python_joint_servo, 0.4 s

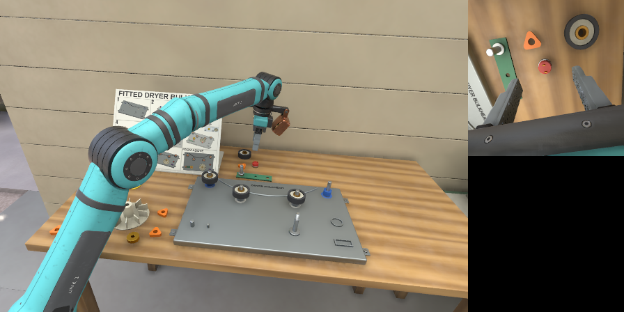R joints 15 32 56 5 95 53, 928 -219 104, -4 10 -99, 93 37 0, 67. Camera 29 -547 595, 78 36 -50, 44 -90 4
arm.servo_j([0.268, 0.565, 0.981, 0.084, 1.652, 0.929])
arm.gripper.move(0.067)

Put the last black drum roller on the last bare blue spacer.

arm.servo_j([0.203, 0.636, 0.921, 0.129, 1.633, 1.183])
